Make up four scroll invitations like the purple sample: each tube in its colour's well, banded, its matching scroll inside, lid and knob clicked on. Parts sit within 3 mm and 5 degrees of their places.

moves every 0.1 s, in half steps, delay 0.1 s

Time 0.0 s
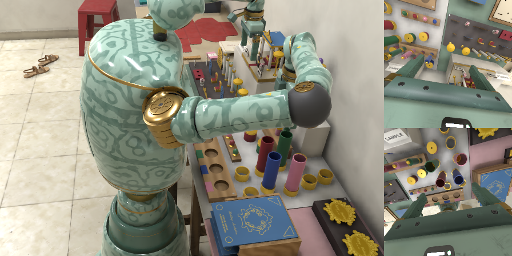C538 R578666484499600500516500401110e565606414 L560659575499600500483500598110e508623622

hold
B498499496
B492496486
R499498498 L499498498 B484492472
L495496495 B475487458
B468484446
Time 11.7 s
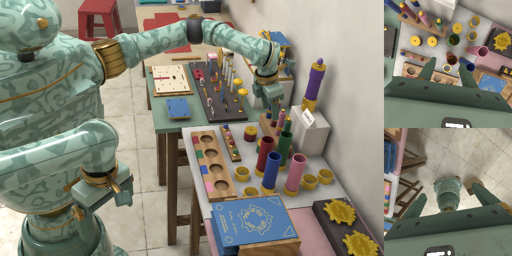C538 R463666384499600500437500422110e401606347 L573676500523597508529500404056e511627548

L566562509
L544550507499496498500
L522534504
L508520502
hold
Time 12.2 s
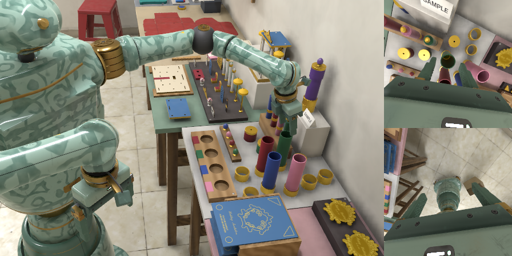C538 R463666384499600500437500422110e401606347 L588690502524597508534500406056e516631539

hold
L498500499
hold
hold
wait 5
L500512500
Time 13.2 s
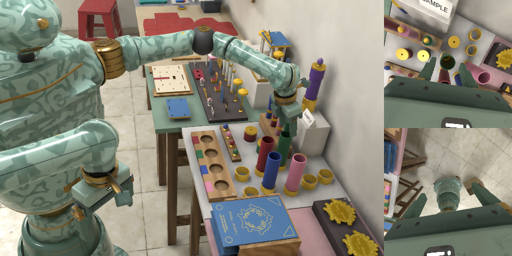C538 R463666384499600500437500422110e401606347 L588692502524597508534499406056e516631539

L502526501
L502538501502500501500
L502542501
L500538500
L498532501
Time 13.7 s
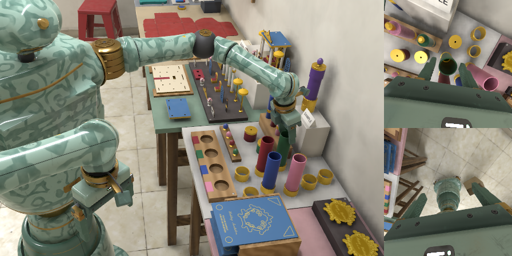C538 R463666384499600500437500422110e401606347 L589700502524597509534501406056e517634537

L498520501
L500510500
hold
hold
L498498501500500500479
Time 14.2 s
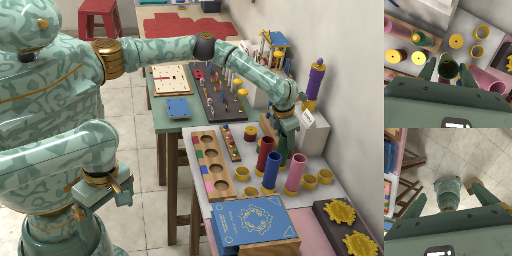C538 R463666384499600500437500422110e401606347 L589704502524597509534500406056e517636537

hold
hold
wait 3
L499476502
L499450502e498480506
L495428503497500503500e495468509
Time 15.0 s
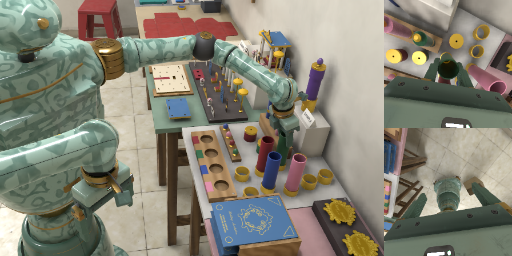C538 R463666384499600500437500422110e401606347 L589703502524597509534500406040e517635537

L490422508498500506500
L480432522498500506500
L467454537499498504500
L449480553498498506500
L432498563498500508500
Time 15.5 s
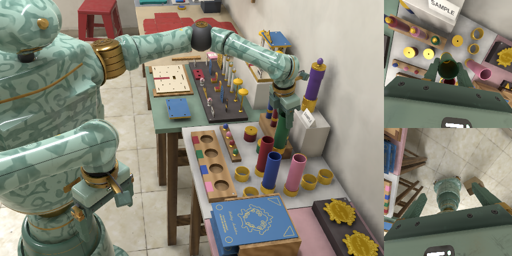C538 R463666384499600501437500422110e401606347 L585686506521597508534500406040e514629544

L416508560498500508500
L406512551498500508500
L397512537498500508500
L395512522497500510500
L391512504497500510500
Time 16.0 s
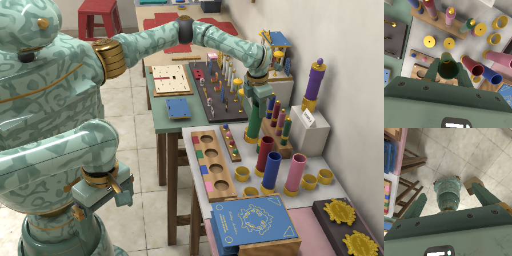C538 R463666384499600501437500422110e401606347 L563687520516598506534500406040e499634563

L393512488498500508500
L400512478498500508500
L413512471498500508500e476508514
L434520474498500508500e486510505
L458526480
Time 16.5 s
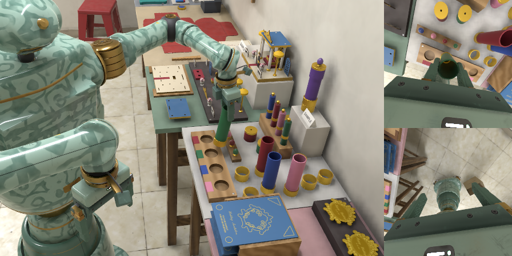C538 R463666384499600500437500422110e401606347 L537690517511599504534500406040e489636572

L480524490
L492516498
L498506499
hold
hold
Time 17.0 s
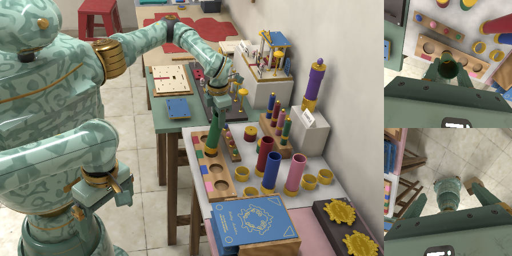C538 R463666384499600500437500422110e401606347 L532695514508600503534500406040e488637573

hold
hold
L502510501
L504518499499500502500
L508516500
L510504503501500498500
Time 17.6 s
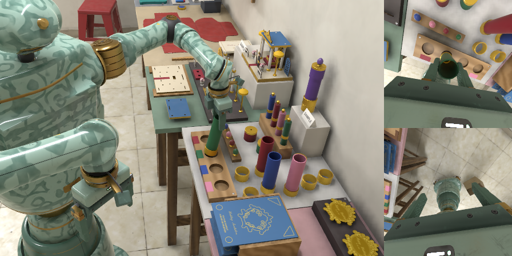C538 R463666384499600500437500422110e401606347 L532698514507600503534500406040e489637572

L498498499503500490500
L485498494505500483500
L475502491508500477500
L475506491508500479500
L483512495506500487500
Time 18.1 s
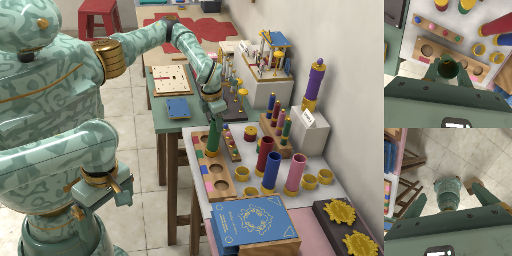C538 R463665384499600500437500422110e401606347 L530699513520598508534500406040e488637573

L490516497501500496500
L496514499
hold
L498502499
hold
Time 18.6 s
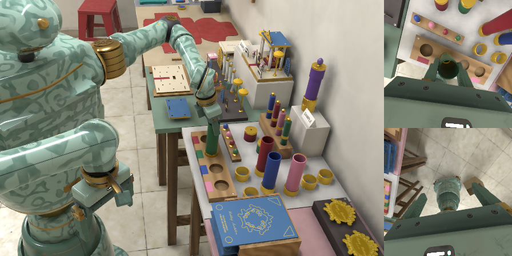C538 R463666384499600500437500422110e401606347 L529702512524597509534500406040e488637573

hold
hold
L498498499500500500516
hold
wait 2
L499488502
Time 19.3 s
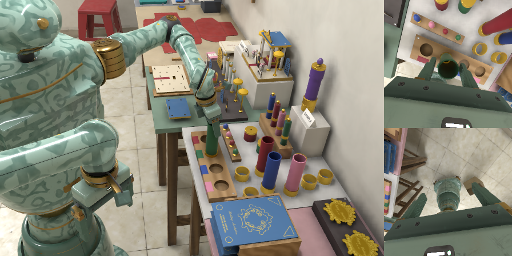C538 R463666384499600500437500422110e401606347 L528702512524597509534500406056e488637573

L499466502501500498500
L502444499502500494500
L508428494503500490500
L517432484505500489500
L528450472505500489500
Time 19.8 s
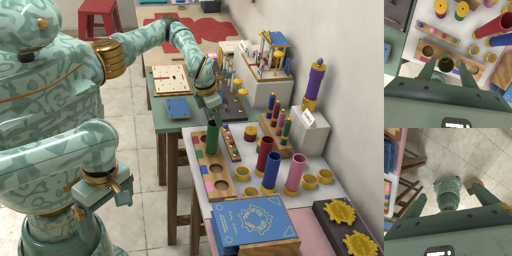C538 R463666384499600500437500422110e401606347 L530689511529595510534500406056e487637573

L539478461505500489500
L545504454506500487500
L546530450504500486500
L549552449504500485500
L546572452505500483500
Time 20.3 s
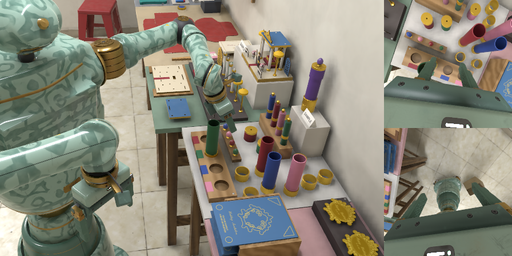C538 R463666384499600500437500422110e401606347 L541689500539591514534500406056e499634563

L540584459505500481500e547510440
L535592464505500481500e543514441
L533592468505502481500e540520436
L526586472504502485500
L520566480503502488500
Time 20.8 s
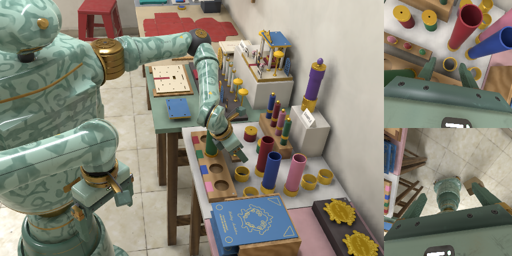C538 R463666384499600500437500422110e401606347 L551712491553583520535501406056e512637547

L511546489502500492500
L503528495
L500514500
hold
hold
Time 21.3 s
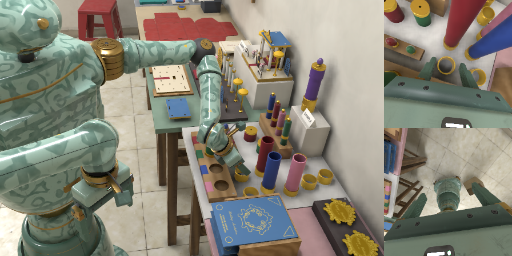C538 R463666384499600500437500422110e401606347 L553721488556580521535501406056e516642539

hold
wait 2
L500514500498502499500
L499530502
L499536502
L500534500
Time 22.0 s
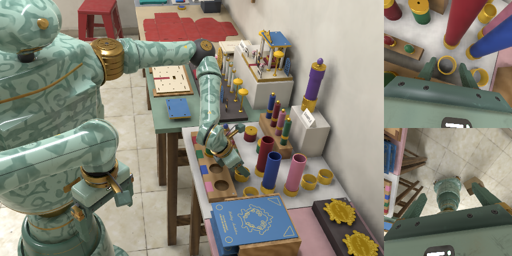C538 R463666384499600500437500422110e401606347 L553724488556580520534500406056e516643539

L500522500
L499510502
L498504499
hold
hold
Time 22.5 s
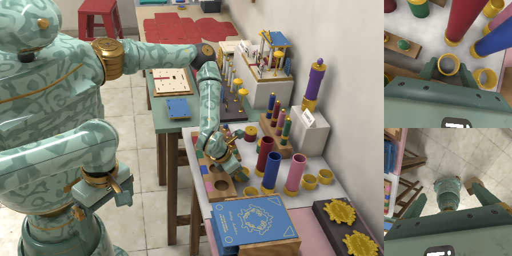C538 R463666384499600500437500422110e401606347 L554729489557580520534500406056e516645537

L500498500500500500484
hold
hold
hold
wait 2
L495474505500498500500
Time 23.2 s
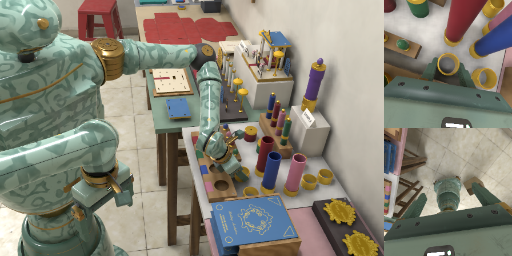C538 R463666384499600500437500422110e401606347 L554729488557580520534500406047e516645537

L491446510499494502500
L485418517496488507500
L479402523495484511500
L474396528493482512500
L471394530494482513500
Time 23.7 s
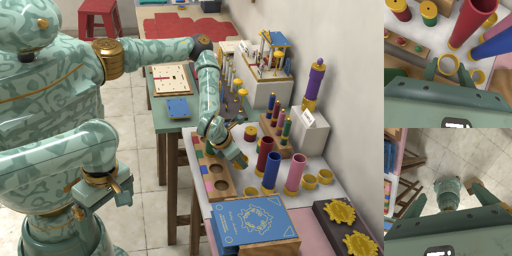C538 R463666384499600500437500422110e401606347 L551714491552583521540499408047e513640545

L470398534495482511500
L467404537495482511500
L456422550494482513500
L444438564494482513500
L441454565497482512500
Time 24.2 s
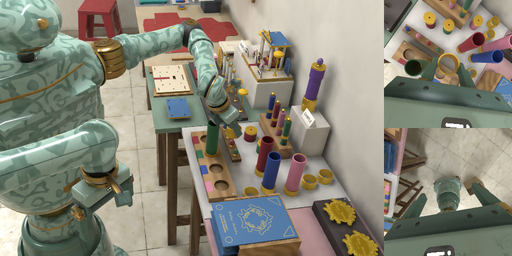C538 R463666384499600501437500422110e401606347 L542689500539589523554498416047e504634558

L447468558497484510500
L459494545498488508500
L473518532498492508500
L485524517
L495516505
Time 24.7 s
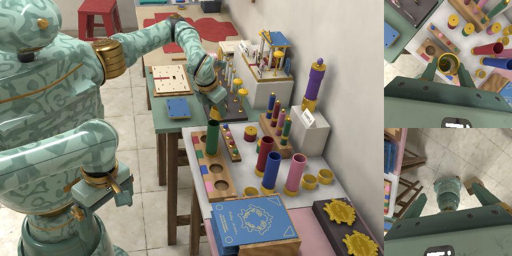C538 R463666384499600501437500422110e401606347 L530684513530593523564499423047e493635569

hold
hold
hold
hold
hold
L500510500
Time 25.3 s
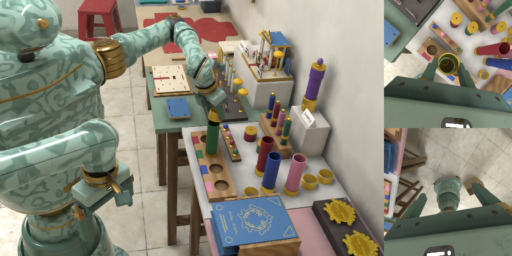C538 R463666384499600500437500422110e401606347 L529687514529593524564500423047e492635570

L501520498
L495516495
L490504491501500498500
L489502493509500488500
L493504496518500480500
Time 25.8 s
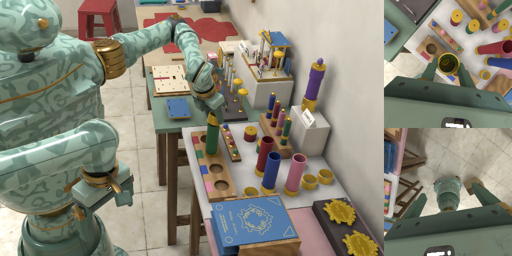C538 R463666384499600500437500422110e401606347 L528689513530592525564499423047e493635569

L497508497521500475500
L499512498522500473500
L501528498513500481500
L500548500
L499568502
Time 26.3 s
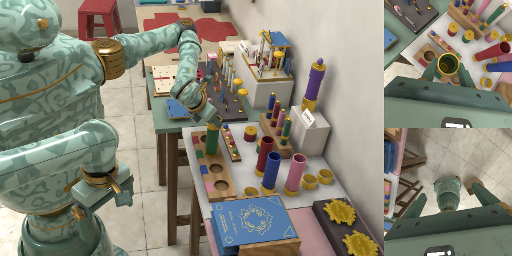C538 R463666384499600500437500422110e401606347 L528694512547580538564499423047e501636562

L498578501e517508482
L498584499
L501582498
L498570499
L498554501
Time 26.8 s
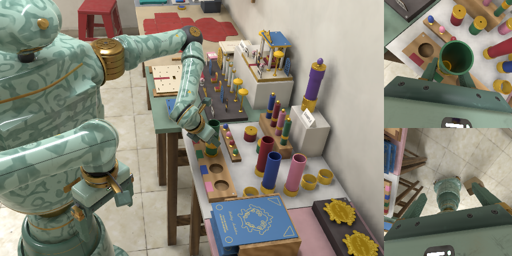C538 R463666384499600500437500422110e401606347 L528715512547580539564500423047e505639556

L498532501
L499514502
hold
L499500502
L499500502
hold
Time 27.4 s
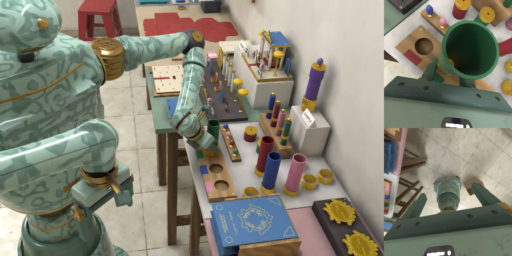C538 R463666384499600500437500422110e401606347 L528721513547580538564499423047e507641554

L499500502500500500511
hold
hold
hold
L500496500
L500474500
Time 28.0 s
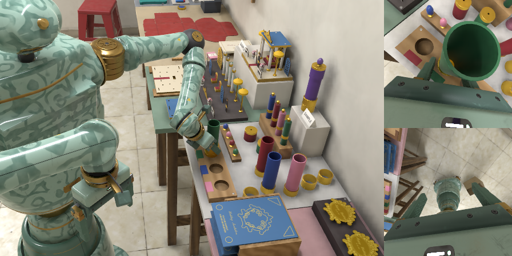C538 R463666384499600500437500422110e401606347 L528721513547580538564499423058e507641554

L500448500
L498420501499500502500
L498402501
L498392499497500505500
L501396498494500509500
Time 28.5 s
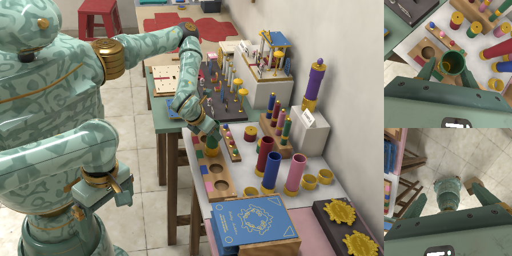C538 R463666384499600500437500422110e401606347 L528703513546581537564499423058e502638560

L508410494493500511500
L519428484494500509500
L540454467494498509500
L558476453494498509497
L572492440491500510500
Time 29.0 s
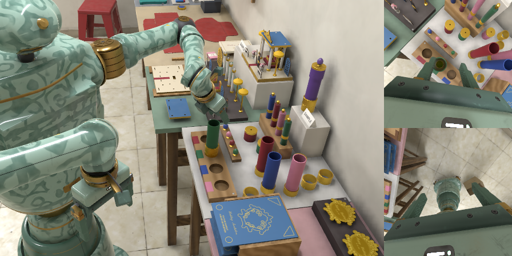C538 R463665384499600500437500422110e401606347 L533685508538587531564500423057e500634563

L580500434491500510500e549478441
L583504431489500510500e547478432
L585504429489500510500e544486429
L583506429489502511500
L583504431489502510500
